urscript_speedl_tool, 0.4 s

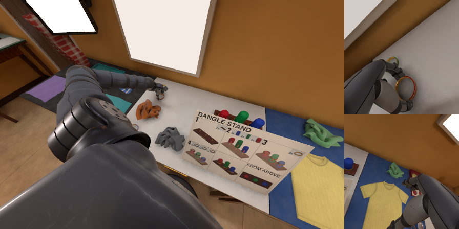R 565 251 5, 0 100 0, 71 0 71, 96, tips 15 -12 123, 21 106 124, 4 106 125, -13 107 122, -28 104 102. L -92 638 625, 0 100 0, -32 0 -95, 54, tips 15 -11 124, 24 -81 125, 7 -81 125, -10 -40 61, -21 -39 55. Base. Head 45 55. Camera 1433, 0 82 57, 100 0 0

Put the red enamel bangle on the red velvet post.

speedl(in_tool([0.000, 0.000, 0.000, 0.00, 0.00, 0.00]), a=5) # right
rq_move(0) # right
set_thumb([0.000, 0.000, 0.000]) # right
set_index([0.000, 0.000, 0.000]) # right
set_middle([0.000, 0.000, 0.000]) # right
set_ring([0.000, 0.000, 0.000]) # right
set_little([0.000, 0.000, 0.000]) # right
speedl(in_tool([0.000, 0.000, -0.011, 0.00, 0.00, 0.02]), a=5) # left
rq_move(150) # left
set_thumb([0.000, 0.000, 0.000]) # left
set_index([0.000, 0.000, 0.000]) # left
set_middle([0.000, 0.000, 0.000]) # left
set_ring([0.000, -0.002, -0.009]) # left
set_little([-0.001, -0.002, -0.005]) # left
set_base([0.000, 0.000, 0.000])
set_head([0.00, 0.00])
